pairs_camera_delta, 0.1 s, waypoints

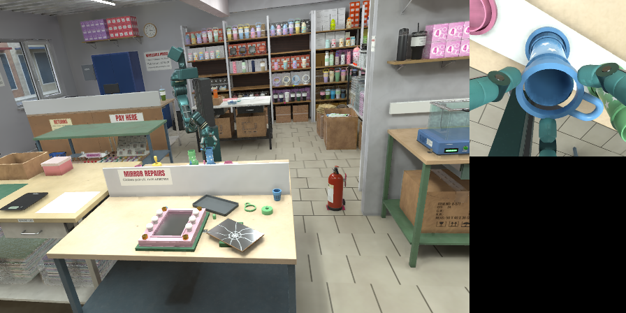R -191 -66 2163, 8 93 35, -98 2 17, 59, tips 0 -36 152, 34 20 152, -33 19 152. Base. Camera 827, -9 -93 -35

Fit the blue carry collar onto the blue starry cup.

position x=+1 y=+12 z=+4 rotation rx=-0.2 ry=+0.1 rz=+0.1 grip=-14 thumb thumb_x=+0 thumb_y=+11 thumb_z=-3 index index_x=-13 index_y=-9 index_z=-4 middle middle_x=+12 middle_y=-10 middle_z=-4 | base forward=+0 left=+0 turn_left=+0.0
